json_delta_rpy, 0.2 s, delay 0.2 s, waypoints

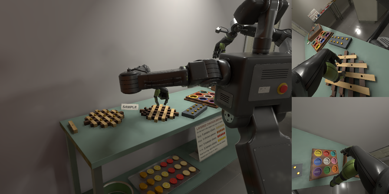R 463 -103 328, 1 0 -100, 100 0 1, 96, tips 15 -12 123, 21 106 124, 4 106 125, -13 107 122, -28 104 102. L 366 311 81, -5 0 -100, -10 100 0, 16, tips 15 -25 124, 16 -69 125, 6 -43 74, -10 -40 66, -22 -39 59. Base. Camera -663 638 484, 92 -21 -32, -22 -98 0

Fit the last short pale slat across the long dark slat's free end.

{"right": {"position": {"x": -0.4, "y": 0.0, "z": 0.2}, "rotation": {"roll": 0.1, "pitch": 0.4, "yaw": 0.0}, "thumb": {"thumb_x": -0.1, "thumb_y": 0.0, "thumb_z": 0.0}}, "left": {"position": {"x": -4.3, "y": 24.0, "z": 2.6}, "rotation": {"roll": 0.0, "pitch": 0.1, "yaw": 9.5}, "thumb": {"thumb_x": 0.1, "thumb_y": 0.2, "thumb_z": 0.0}, "index": {"index_x": -0.1, "index_y": 0.1, "index_z": 0.0}, "middle": {"middle_x": 0.3, "middle_y": 0.0, "middle_z": -0.5}, "ring": {"ring_x": -0.1, "ring_y": -0.4, "ring_z": -0.3}, "little": {"little_x": 0.3, "little_y": -1.0, "little_z": -1.2}}, "base": {"forward": 0.1, "left": -0.3, "turn_left": 0.0}}
